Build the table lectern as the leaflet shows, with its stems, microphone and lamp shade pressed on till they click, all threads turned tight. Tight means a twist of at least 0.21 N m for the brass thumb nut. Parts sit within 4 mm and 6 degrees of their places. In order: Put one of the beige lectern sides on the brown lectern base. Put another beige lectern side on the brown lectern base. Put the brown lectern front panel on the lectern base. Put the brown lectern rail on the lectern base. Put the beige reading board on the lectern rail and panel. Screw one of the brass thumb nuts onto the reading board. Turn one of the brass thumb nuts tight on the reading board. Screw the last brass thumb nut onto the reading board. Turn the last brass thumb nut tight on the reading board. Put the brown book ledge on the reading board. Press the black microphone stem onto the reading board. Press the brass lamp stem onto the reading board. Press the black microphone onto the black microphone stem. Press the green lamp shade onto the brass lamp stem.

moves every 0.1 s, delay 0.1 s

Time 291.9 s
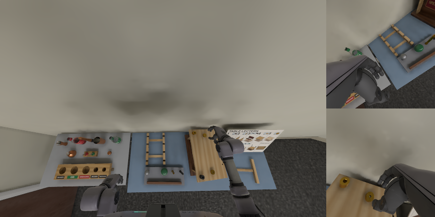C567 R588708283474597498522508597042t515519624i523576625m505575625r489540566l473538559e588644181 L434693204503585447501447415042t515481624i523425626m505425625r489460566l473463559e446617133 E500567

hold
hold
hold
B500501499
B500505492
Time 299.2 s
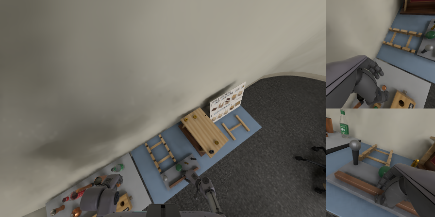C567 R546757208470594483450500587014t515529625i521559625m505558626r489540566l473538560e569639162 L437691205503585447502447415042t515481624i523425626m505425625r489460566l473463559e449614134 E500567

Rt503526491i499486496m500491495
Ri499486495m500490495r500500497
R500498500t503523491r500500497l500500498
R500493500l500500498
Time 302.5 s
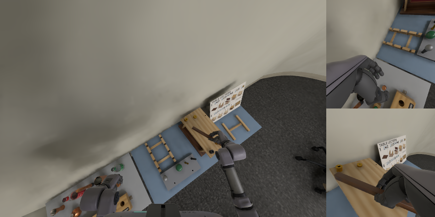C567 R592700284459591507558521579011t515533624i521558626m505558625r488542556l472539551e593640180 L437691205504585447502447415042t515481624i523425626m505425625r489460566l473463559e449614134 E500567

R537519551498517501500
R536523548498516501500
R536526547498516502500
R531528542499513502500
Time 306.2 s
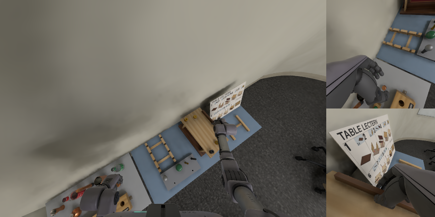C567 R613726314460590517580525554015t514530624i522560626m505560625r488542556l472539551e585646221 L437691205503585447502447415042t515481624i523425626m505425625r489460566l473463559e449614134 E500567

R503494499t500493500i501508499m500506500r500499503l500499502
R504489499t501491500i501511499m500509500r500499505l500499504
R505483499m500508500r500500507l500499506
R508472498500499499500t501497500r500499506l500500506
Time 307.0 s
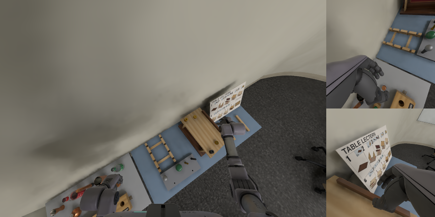C567 R616708306469595510577519560035t515522624i523572625m505571625r489540565l473538559e593644205 L437691205504585447501447415042t515481624i523425626m505425625r489460566l473463559e449615134 E500567

R492479454488478478500
R495484457487477478500
R497486459486476478500
R498486461485476479500
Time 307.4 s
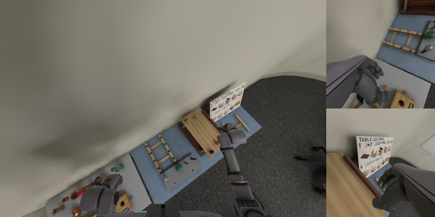C567 R614699286502599488559509580035t515522624i523572625m505571625r489540566l473538560e591644189 L437691205503585447502447415042t515481624i523425626m505425625r489460566l473463559e449615134 E500567

R499487463484477479500
R499487465483478480500
R499487467483478480500
R500487468482477481500
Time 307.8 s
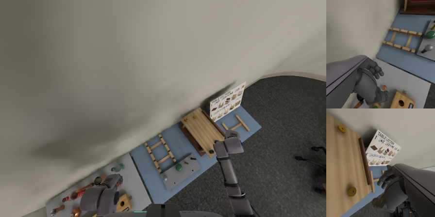C567 R615692270538588472532515593035t515522624i523572625m505571625r489540566l473538560e585643178 L437691205503585447502447415042t515481624i523425626m505425625r489460566l473463559e449614134 E500567

R499487471482477481500
R499487474482478481500
R499488476481479482500
R499488478480479482500
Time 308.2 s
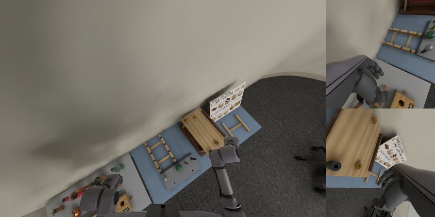C567 R616686258570565470508534594035t515522624i523572625m505571625r489540566l473538560e576641169 L437691205503585447502447415042t515481624i523425626m505425625r489460566l473463559e449615134 E500567

R498488479480478482500
R497490481480478483500
R497490483479478483500
R495491486479479483500
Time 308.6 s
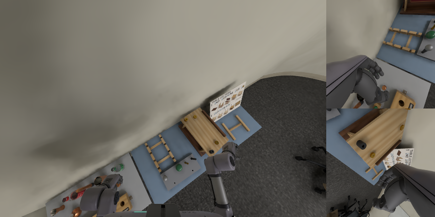C567 R616680249592536482491561579035t515522624i523572625m505571625r489540566l473538560e567639161 L437691205503585447502447415042t515481624i523425626m505425625r489460566l473463559e449614134 E500567

R494492488479479483500
R494494490479479483500
R493496491479479483500
R492497492479479483500
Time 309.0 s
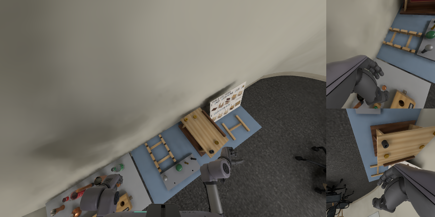C567 R614676246599512503488582556035t515522624i523572625m505571625r489540566l473538560e561636156 L437691205503585447502447415042t515481624i523425626m505425625r489460566l473463559e449614134 E500567

R490498493478479483500
R490501495479480484500
R488503497478479484500
R487505497479479483500
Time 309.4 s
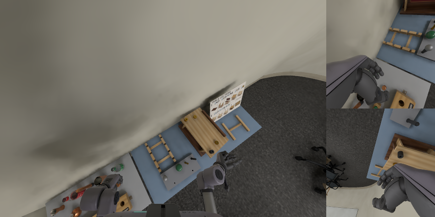C567 R610674244594493533498597525035t515522624i523572625m505571625r489540566l473538560e555632150 L437691205503585447502447415042t515481624i523425626m505425625r489460566l473463559e449614134 E500567

R486508497478479483500
R486510498478480483500
R484512499479480483500
R483515499479479484500
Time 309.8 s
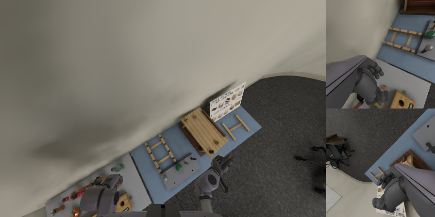C567 R602678245574487566524597492035t515522624i523572625m505571625r489540566l473538560e553628146 L437691205503585447502447415042t515481624i523425626m505425625r489460566l473463559e449614134 E500567

R483517499479479484500
R482519499479479483500
R481522498479479483500
R481525497479479483500
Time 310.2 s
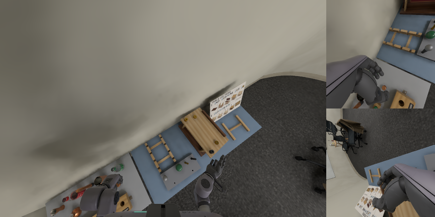C567 R593686245548497588552582475035t515522624i523572625m505571625r489540566l473538560e553626145 L437691205503585447502447415042t515481624i523425626m505425625r489460566l473463559e449614134 E500567

R481527497480479483500
R481530496480478483500
R481531495480478483500
R481533493480478483500
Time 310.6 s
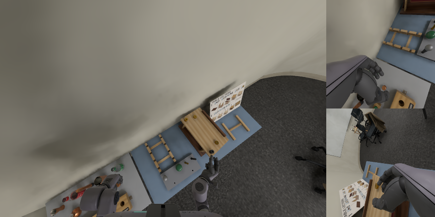C567 R584699244520516597578557475035t515522624i523572625m505571625r489540566l473538560e556627146 L437691205503585447502447415042t515481624i523425626m505425625r489460566l473463559e449614134 E500567

R480536492480477483500
R482538491481477483500
R484540491481477483500
R484543489481476483500
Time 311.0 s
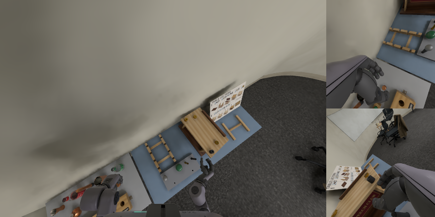C567 R576713240498538592594532489035t515522624i523572625m505571625r489540566l473538560e558630148 L437691205503585447502447415042t515481624i523425626m505425625r489460566l473463559e449614134 E500567

R486545488482477484500
R490546489484478485500
R494543493487480487500
R497538495489484489500
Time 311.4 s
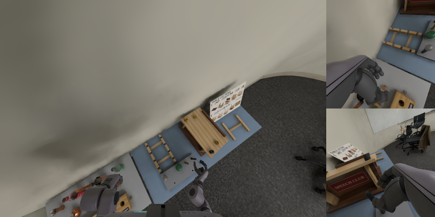C567 R569736235481565573598506520035t515522624i523572625m505571625r489540566l473538560e563637158 L437691205503585447502447415042t515481624i523425626m505425625r489460566l473463559e449614134 E500567

R500530496491488492500
R501518498495493496500
R501506499498498499500
hold
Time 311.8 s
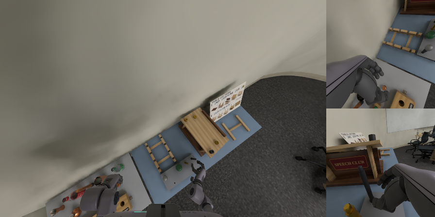C567 R569747233477574564594499534035t515522624i523572625m505571625r489540566l473538560e565641164 L437691205504585447502447415042t515481624i523425626m505425625r489460566l473463559e449614134 E500567

hold
R498505506
R496512511
R494514514
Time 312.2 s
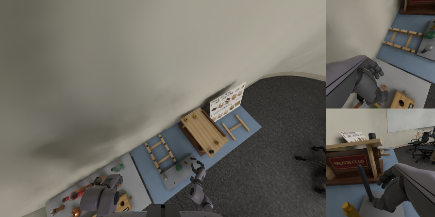C567 R568749234477574563594500534035t515522624i523572625m505571625r489540566l473538560e564642168 L437691205503585447502447415042t515481624i523425626m505425625r489460566l473463559e449614134 E500567

R494512512
R495511509
R497509508
R498507506
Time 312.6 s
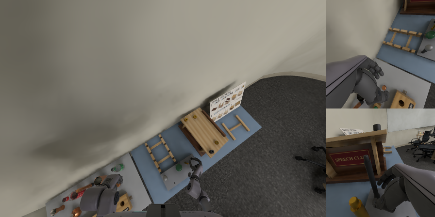C567 R566754239477574563594500534035t515522624i523572625m505571625r489540566l473538560e563646176 L437691205503585447502447415042t515481624i523425626m505425625r489460566l473463559e449614134 E500567

R498505505
R498503503
R500501501
hold
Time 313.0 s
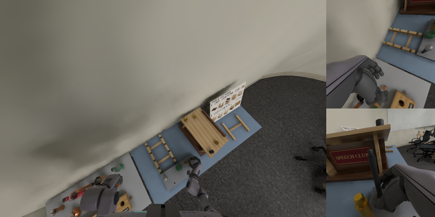C567 R565756241477574563594500534035t515522624i523572625m505571625r489540566l473538560e563647179 L437691205503585447502447415042t515481624i523425626m505425625r489460566l473463559e449614134 E500567

hold
Rt500502500i500498500m500498500
Rt500505500i500495500m500495500
R500501500
Rt500504500i500495500m500495500
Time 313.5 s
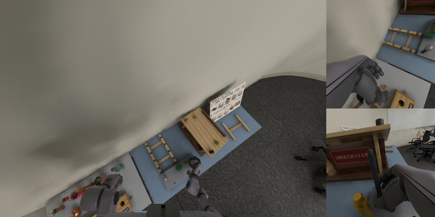C567 R565756241477574563594500534029t515525624i522569625m505568625r489540566l473538560e563647179 L437691205503585447502447415042t515481624i523425626m505425625r489460566l473463559e449614134 E500567

Rt500504500i500495500m500495500
Rt500504500i500495500m500495500
Rt500504500i500495500m500495500
Rt500504500i500495500m500495500
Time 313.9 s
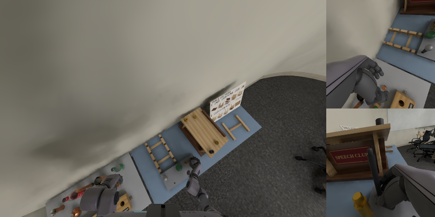C567 R565756241477574563594500534020t515529624i522563625m505563625r489540566l473538560e563647179 L437691205503585447502447415042t515481624i523425626m505425625r489460566l473463559e449614134 E500567

Rt499504500i500495500m500495500
Rt499504500i499495500m500500499
Rt500504500i499494500m500501500
Rt500503499i500498499m500497499
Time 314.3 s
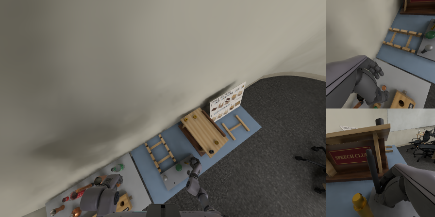C567 R565756241477574563594500534011t515533625i521558626m505560625r489540566l473538560e563647179 L437691205504585447502447415042t515481624i523425626m505425625r489460566l473463559e449614134 E500567

Rt501509497i500495497m500493498r500500499l500500498
Rt502515495i499492496m500491497r500500497
R499499500t502516494i499491496m500491496l500500497
R499495500i499491497r500500497
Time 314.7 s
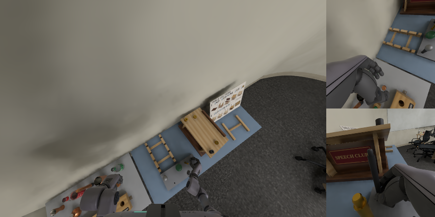C567 R565756241477574563594500534009t515535624i521558625m505559625r489540565l473538558e563647179 L437691205504585447502447415042t515481624i523425626m505425625r489460566l473463559e449614134 E500567

R500491500m500491496r500500497l500500498
R500486499l500500498
R500483500r500500497l500500498
R499482500
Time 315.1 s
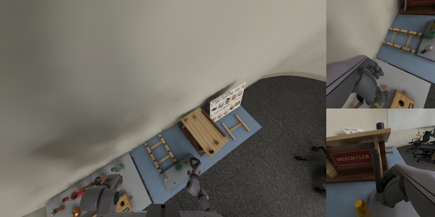C567 R565752241477574563594500534008t515535624i521558625m505559625r489540561l473538556e563645174 L437691205504585447502447415042t515481624i523425626m505425625r489460566l473463559e449614134 E500567

R500483500i499490496r500501497l500501498
R500489500500500500500
hold
Rr500501499l500501498
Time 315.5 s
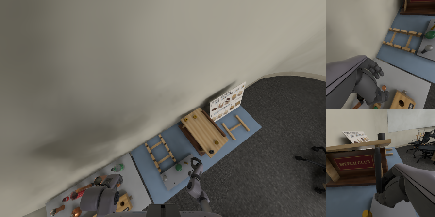C567 R565746240477575563594500534008t515535623i521558625m505558625r488541558l473539553e562642166 L437691205504585447502447415042t515481624i523425626m505425625r489460566l473463559e449614134 E500567

hold
hold
Ri499491497r500501499l500501499
hold
R501500500
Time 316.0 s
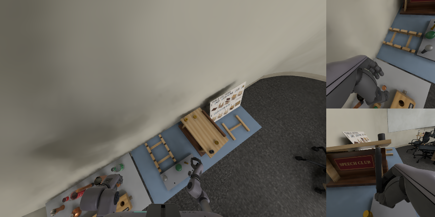C567 R565746241477574563594500534008t515535623i521558625m505558625r488542556l472540551e562642166 L437691205503585447502447415042t515481624i523425626m505425625r489460566l473463559e449614134 E500567

hold
hold
hold
R502490503504505504500
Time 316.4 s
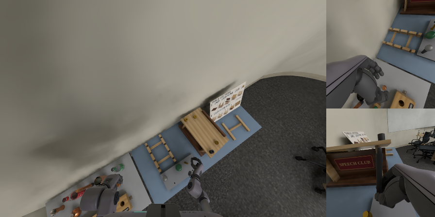C567 R565746241477574563594500534008t515536623i521558625m505558625r488542556l472540551e562642166 L437691205503585447502447415042t515481624i523425626m505425625r489460566l473463559e449614134 E500567

R505478506508511509500
R507470507512515513500
R508466508515518516500
R509465508517520518500
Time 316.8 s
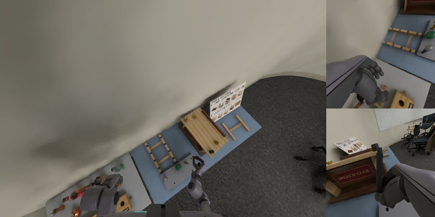C567 R568734244480559578598514515008t515536623i521558625m505558625r488542556l472540551e562638160 L437691205504585447502447415042t515481624i523425626m505425625r489460566l473463559e449614134 E500567

R510466508518522519500
R511467508519522520500
R511469508520521520500
R512470506520521520500
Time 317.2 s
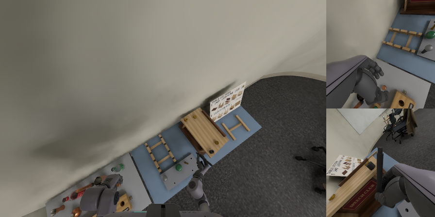C567 R573720248492535593593537494007t515536623i521558625m505558625r488542556l472540551e560636156 L437691205503585447502447415042t515481624i523425626m505425625r489460566l473463559e449614134 E500567

R511472506520521520500
R510474505520521520500
R511474505521521520500
R511475503522520519500
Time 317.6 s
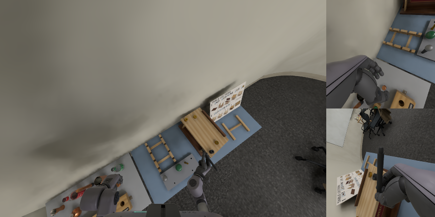C567 R578707250516507598573567483007t515536623i521558625m505558625r488542556l472540551e556634153 L437691205503585447502447415042t515481624i523425626m505425625r489460566l473463559e449614134 E500567

R511477503522519519500
R511478503522519520500t501513496i499489496r500501500
R512479503522519519500
R513479502522518519500
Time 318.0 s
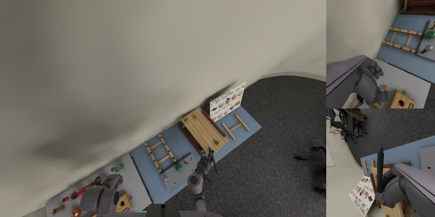C567 R584696251545485588546589492007t515536623i521558625m505557625r488543556l472540551e553633152 L437691205503585447502447415042t515481624i523425626m505425625r489460566l473463559e449614134 E500567

R515479503524518519500
R516480503524517519500
R515481504525517518500
R514482503525517518500
